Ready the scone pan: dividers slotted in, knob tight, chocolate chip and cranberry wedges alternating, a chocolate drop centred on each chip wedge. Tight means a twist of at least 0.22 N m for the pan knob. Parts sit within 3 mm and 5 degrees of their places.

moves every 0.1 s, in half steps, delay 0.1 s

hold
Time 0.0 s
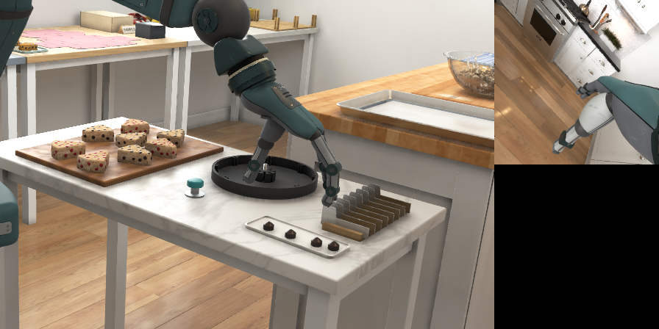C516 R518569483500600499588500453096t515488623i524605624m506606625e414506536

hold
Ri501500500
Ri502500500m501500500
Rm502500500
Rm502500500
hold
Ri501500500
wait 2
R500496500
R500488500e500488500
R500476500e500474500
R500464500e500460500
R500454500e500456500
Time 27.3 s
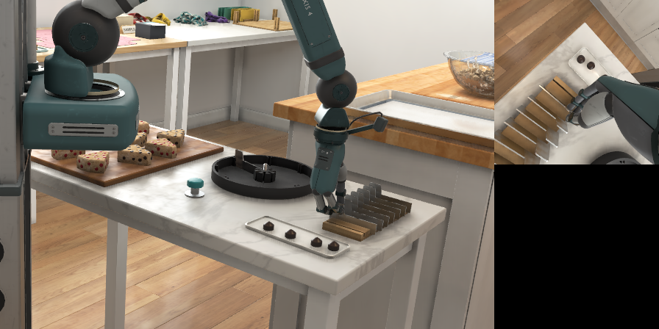C516 R553613589536580548453560436005t515535625i524555626m507556626e496481579

Rt501511497m500497498
R500500500500500498500t501509497i499498499
R498500502501500488500i499496499m499495498
R496498504502500480500t500506498
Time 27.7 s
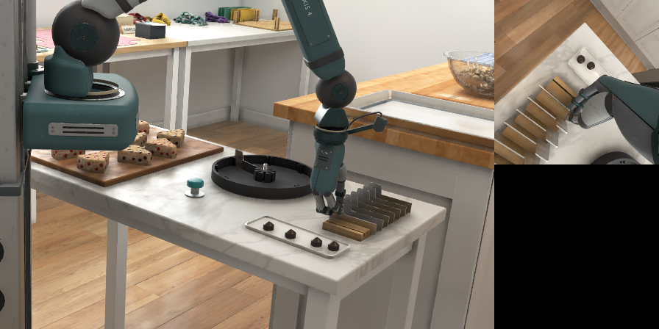C516 R553613589536579549453561436003t515538624i524556626m507557626e496481579

R496494504501500484500
R498490502i499496498
R500488500
R498488498
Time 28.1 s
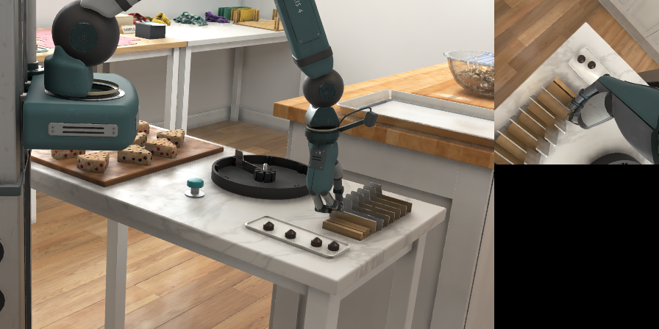C516 R553612590543576549459565436003t515538624i523556625m506556625e494478579

hold
hold
hold
R498492498
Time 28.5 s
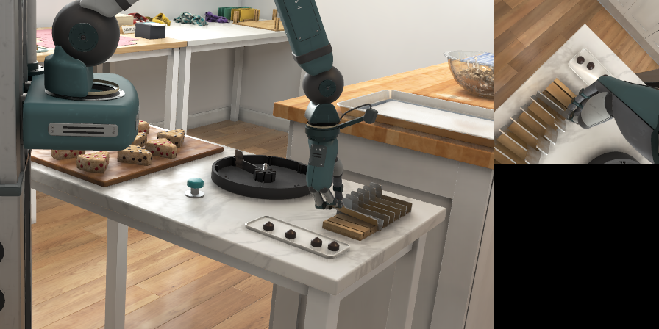C516 R552611590543576549459565436000t515540623i523554625m506554624e493477579

R496482496500500502500t501509497i499495498m500496498
R498468494499500510500t501515494i499492497m500494497
R498456496499496518500t501516494m500494497
R499450508497482516500
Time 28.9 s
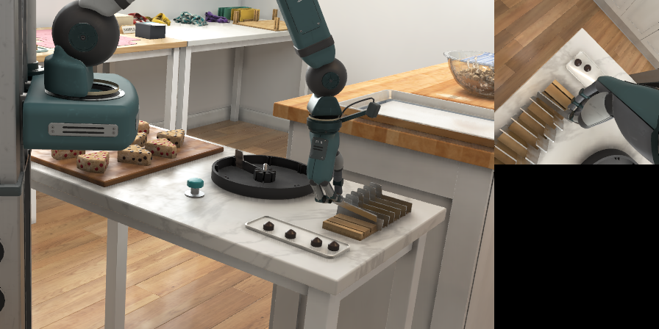C516 R552606589540578549456563436000t515541623i523554625m506553624e491476578

R496454522499462508500m499493497
R495468534500442502500
R493482542500426500500
R492492550500418500500
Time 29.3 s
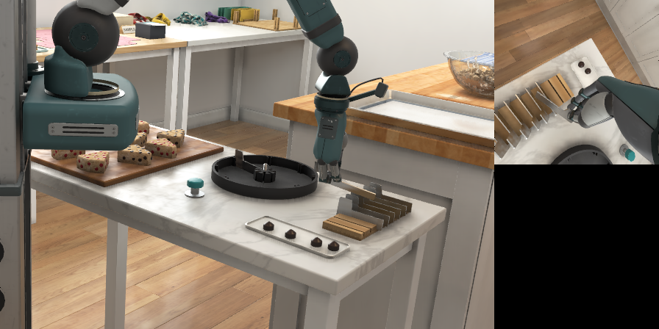C516 R550598594519580557474560424000t515541623i524554625m506553624e487472579

R492494554500412498500
R492496556500410500500
R490496555500410500500
R490496557500410500500
